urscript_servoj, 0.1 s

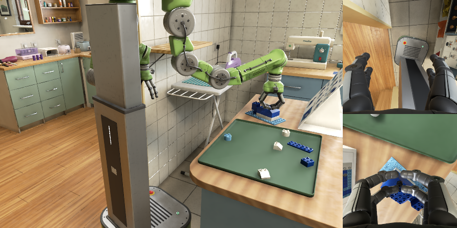R joints 30 9 44 57 126 140 -30, 496 -441 75, 0 0 -100, -57 82 0, 3, tips 18 -10 130, 18 9 130, -18 10 130, -18 -10 130. L joints 1 -53 25 143 115 153 -145, 193 199 78, 0 0 -100, 18 -98 0, 126, tips 18 74 147, 18 -74 147, -18 -74 147, -18 74 147. Torso joints 755. Base. Camera -705 -986 549, 63 68 -38, 73 -69 -1
servoj([0.5296, 0.1501, 0.7626, 0.9940, 2.1943, 2.4512, -0.5170]) # right
rq_move(250) # right
set_thumb([0.018, -0.010, 0.130]) # right
set_index([0.018, 0.009, 0.130]) # right
set_middle([-0.018, 0.010, 0.130]) # right
set_ring([-0.018, -0.010, 0.130]) # right
servoj([0.0133, -0.9247, 0.4414, 2.4876, 2.0113, 2.6732, -2.5350]) # left
rq_move(0) # left
set_thumb([0.018, 0.074, 0.147]) # left
set_index([0.018, -0.074, 0.147]) # left
set_middle([-0.018, -0.074, 0.147]) # left
set_ring([-0.018, 0.074, 0.147]) # left
set_torso([0.755])
set_base([0.000, 0.000, 0.0000])

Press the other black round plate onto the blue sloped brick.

servoj([0.5315, 0.1517, 0.7513, 0.9972, 2.2039, 2.4385, -0.5095]) # right
rq_move(248) # right
set_thumb([0.018, -0.010, 0.131]) # right
set_index([0.018, 0.010, 0.131]) # right
set_middle([-0.018, 0.010, 0.131]) # right
set_ring([-0.018, -0.010, 0.131]) # right
set_base([0.000, 0.000, 0.0001])
